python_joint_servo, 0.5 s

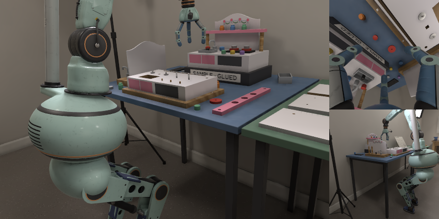R joints 7 8 99 2 60 -112, 453 -50 967, 5 0 -100, -26 97 -2, 103, tips 0 -63 147, 50 29 147, -50 29 147. Torso joints 156. Base. Camera -485 -850 1060, 64 69 -32, 72 -70 -7
arm.servo_j([0.114, 0.132, 1.722, 0.028, 1.042, -1.955])
arm.gripper.move(0.103)
arm.move_thumb(0.000, -0.063, 0.147)
arm.move_index(0.050, 0.029, 0.147)
arm.move_middle(-0.050, 0.029, 0.147)
torso.move(0.156)
base.move(0.000, 0.000, 0.000)

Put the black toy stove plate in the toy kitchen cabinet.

arm.servo_j([-0.119, 0.337, 1.420, -0.033, 1.048, -2.068])
arm.gripper.move(0.081)
arm.move_thumb(0.000, -0.052, 0.146)
arm.move_index(0.041, 0.023, 0.147)
arm.move_middle(-0.041, 0.023, 0.147)
